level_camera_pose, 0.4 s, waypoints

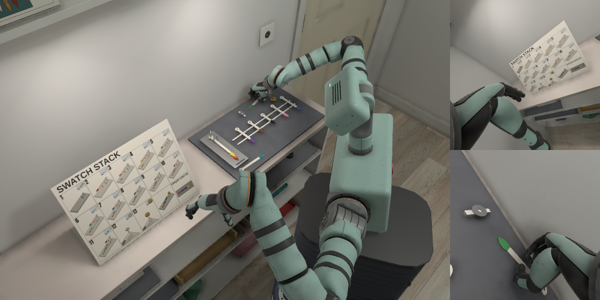R 148 1169 1342, 4 100 5, -81 0 59, 5, tips 15 26 91, 15 52 92, 6 36 62. L -33 855 536, 0 100 0, 96 0 -29, 81, tips 13 10 103, 18 -89 104, 3 -90 105. Base. Camera 1184, 0 75 67, 100 0 0
R537792586504600505419500559005t500500500i500500500m500500500 L492714384500600500596500471081t500500500i500500500m500500500 B500500500

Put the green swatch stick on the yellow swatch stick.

R537794585503600505419500559003t500503500i500497499
